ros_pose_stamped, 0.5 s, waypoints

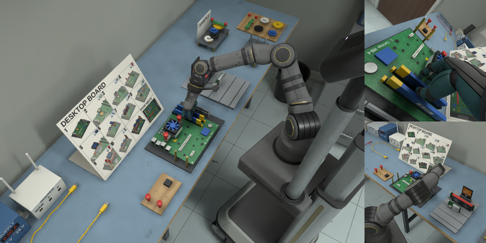R 451 196 54, -1 1 -100, -22 97 2, 11, tips 12 27 104, 24 51 105, 3 50 104. Base. Camera -177 807 1157, 45 -41 -79, -67 -74 0
pose: {position: {x: 0.4505, y: 0.1964, z: 0.0539}, orientation: {x: 0.112, y: -0.994, z: -0.007, w: 0.005}}
gripper: {position: 0.0107}
thumb: {thumb_x: 0.0121, thumb_y: 0.0272, thumb_z: 0.1039}
index: {index_x: 0.0240, index_y: 0.0505, index_z: 0.1054}
middle: {middle_x: 0.0029, middle_y: 0.0504, middle_z: 0.1045}
base: {forward: 0.0000, left: 0.0000, turn_left: 0.000}

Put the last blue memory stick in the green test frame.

pose: {position: {x: 0.4523, y: 0.1966, z: 0.0850}, orientation: {x: 0.105, y: -0.994, z: -0.005, w: 0.007}}
gripper: {position: 0.0253}
thumb: {thumb_x: 0.0134, thumb_y: 0.0183, thumb_z: 0.1050}
index: {index_x: 0.0235, index_y: 0.0580, index_z: 0.1054}
middle: {middle_x: 0.0028, middle_y: 0.0639, middle_z: 0.1058}
base: {forward: 0.0000, left: 0.0002, turn_left: 0.000}
